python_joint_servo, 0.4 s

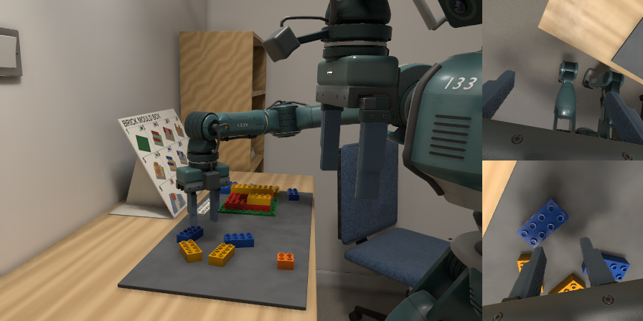R joints 76 39 -79 87 -101 93 106, 513 -203 63, -1 -1 -100, -86 -52 1, 42. L joints 127 58 -101 120 117 -98 63, 350 226 272, 0 0 -100, 0 -100 0, 110. Torso joints 326. Base. Camera 499 632 368, -8 -98 -20, -100 8 2
right.servo_j([1.328, 0.678, -1.370, 1.525, -1.761, 1.621, 1.851])
right.gripper.move(0.042)
left.servo_j([2.225, 1.004, -1.768, 2.096, 2.050, -1.708, 1.092])
left.gripper.move(0.110)
torso.move(0.326)
base.move(0.000, 0.000, 0.000)

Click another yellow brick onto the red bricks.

right.servo_j([1.326, 0.459, -1.378, 1.342, -1.800, 1.605, 2.066])
left.servo_j([2.225, 1.003, -1.768, 2.095, 2.051, -1.708, 1.093])
